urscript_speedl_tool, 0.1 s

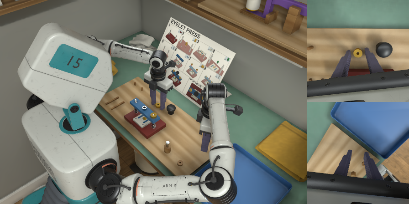R 189 908 726, 0 100 1, -33 0 -94, 38. L 15 1003 1037, 0 100 0, 76 0 -65, 43. Base. Camera 1031, 0 69 72, 100 1 0

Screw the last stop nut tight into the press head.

speedl(in_tool([0.000, 0.000, 0.000, 0.00, 0.00, 0.00]), a=5) # right
rq_move(180) # right
speedl(in_tool([0.000, 0.000, 0.000, 0.00, 0.00, 0.00]), a=5) # left
rq_move(248) # left
set_base([0.000, 0.000, 0.00])
